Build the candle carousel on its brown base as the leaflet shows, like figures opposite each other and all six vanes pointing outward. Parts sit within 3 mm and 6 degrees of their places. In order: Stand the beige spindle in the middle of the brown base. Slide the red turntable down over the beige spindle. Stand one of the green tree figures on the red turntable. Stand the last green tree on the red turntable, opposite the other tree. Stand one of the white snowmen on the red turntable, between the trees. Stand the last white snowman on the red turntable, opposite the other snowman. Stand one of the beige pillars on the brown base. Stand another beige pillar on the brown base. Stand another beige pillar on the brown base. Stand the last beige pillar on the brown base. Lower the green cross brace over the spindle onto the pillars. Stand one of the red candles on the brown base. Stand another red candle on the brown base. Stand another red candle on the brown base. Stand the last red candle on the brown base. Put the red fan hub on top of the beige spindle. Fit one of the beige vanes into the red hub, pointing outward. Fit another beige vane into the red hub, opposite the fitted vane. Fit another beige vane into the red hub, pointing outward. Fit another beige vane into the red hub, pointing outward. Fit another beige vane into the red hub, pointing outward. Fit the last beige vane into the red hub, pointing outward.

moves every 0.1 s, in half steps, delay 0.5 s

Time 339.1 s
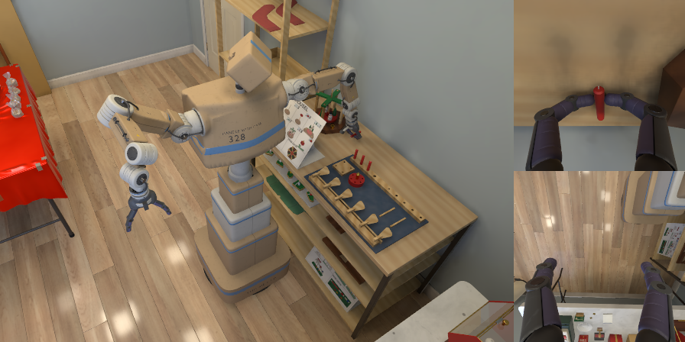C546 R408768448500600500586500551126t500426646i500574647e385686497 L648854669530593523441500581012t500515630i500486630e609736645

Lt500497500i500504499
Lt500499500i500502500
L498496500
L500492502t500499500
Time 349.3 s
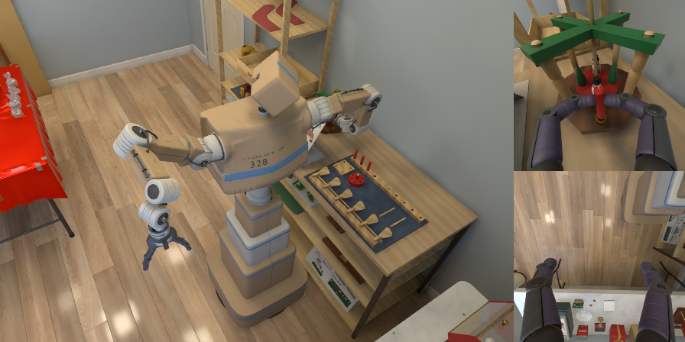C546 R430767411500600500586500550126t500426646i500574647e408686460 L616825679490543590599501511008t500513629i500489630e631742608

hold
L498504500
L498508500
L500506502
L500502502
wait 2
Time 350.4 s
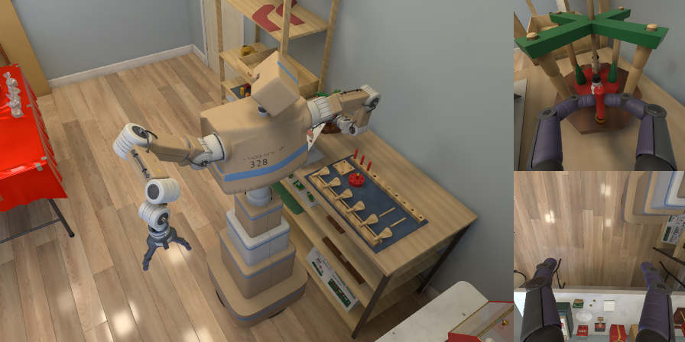C546 R430767411500600500586500550126t500426646i500574647e408686460 L616827679490543590599500511009t500514630i500488631e630744609

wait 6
L498500500
hold
L498502500
hold
L498502502
hold
L498500502
L498500500
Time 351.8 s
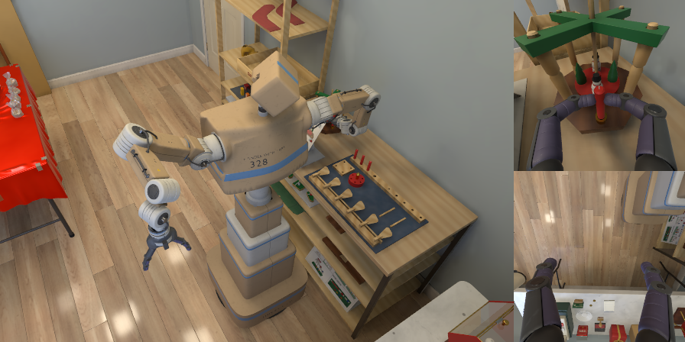C546 R430767411500600500586500550126t500426646i500574647e408686460 L616827679490543590599500511009t500514630i500488631e630744609

L498502500
hold
L500502502
L498506502
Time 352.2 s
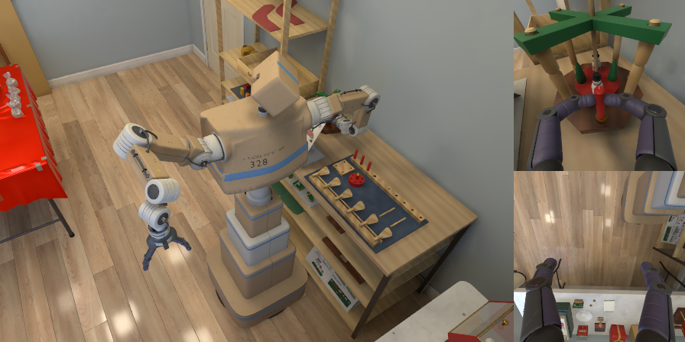C546 R430767411500600500586500550126t500426646i500574647e408686460 L616828679490543590599500511009t500514630i500488631e630745609

L498508500
L498510500
L498508502
L498510502
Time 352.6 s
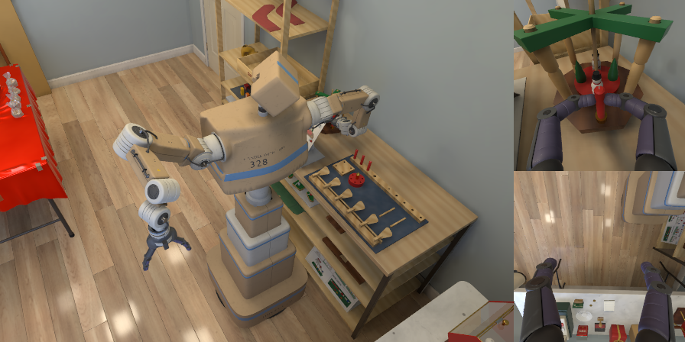C546 R430767411500600500586500550126t500426646i500574647e408686460 L616829679490543590599500511009t500514630i500488631e630745609

L498508500
hold
L498498500i500507496
Lt500496498i500508496
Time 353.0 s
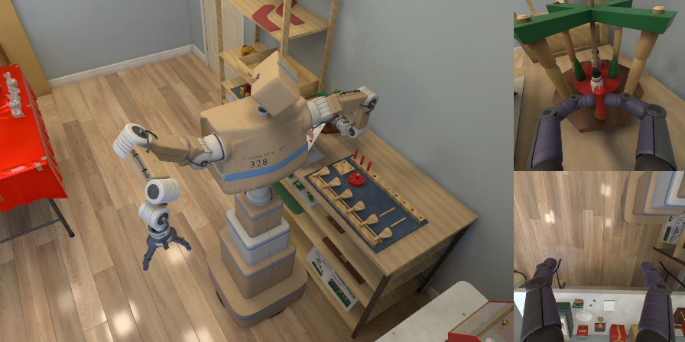C546 R430767411500600500586500550126t500426646i500574647e408686460 L616831679490543590599500511009t500514630i500488631e629747610

hold
hold
hold
hold
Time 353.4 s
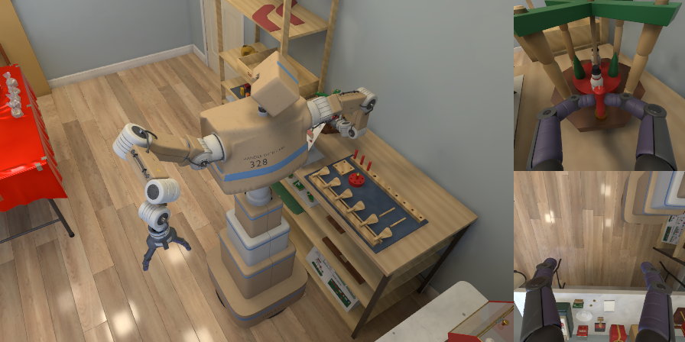C546 R430768411500600500586500550126t500426646i500574647e408686460 L616832679490543590599500511009t500514630i500488630e628749611

Lt500497499i500505497
Lt500499500i500501500
Lt500502500i500499500
Lt500504500i500497500
Lt500507501i500493500
Lt500508500i500491500
Lt500504500i500493500
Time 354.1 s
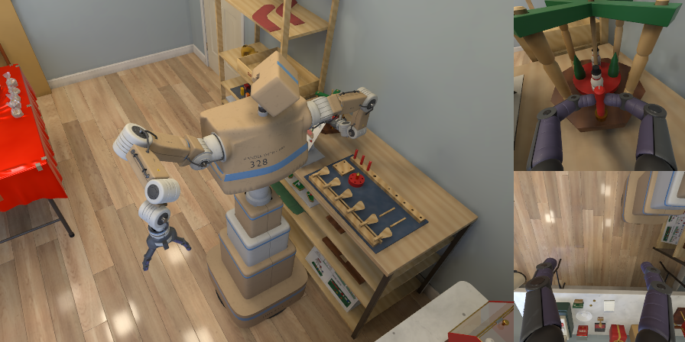C546 R430768411500600500586500550126t500426646i500574647e408686460 L616832679490543590599500511009t500514630i500488631e628748611

Li500497500
hold
hold
L500496500
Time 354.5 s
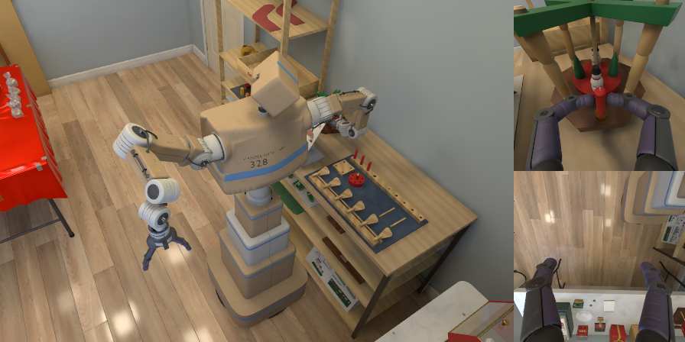C546 R430767411500600500586500550126t500426646i500574647e408686460 L616832679490543590599500511019t500519631i500484631e628748611

L500494494
L500492488
L501488478
L503482468500498500500
